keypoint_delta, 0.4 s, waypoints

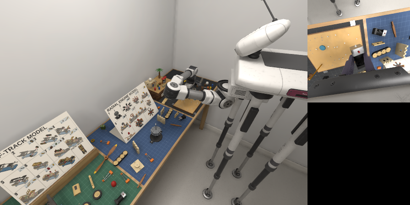R 260 814 1037, -11 98 -14, -54 -18 -82, 27. Base. Camera 965, -2 65 76, 100 3 0

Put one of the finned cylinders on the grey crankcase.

R399481389503499510531507508 B500500500
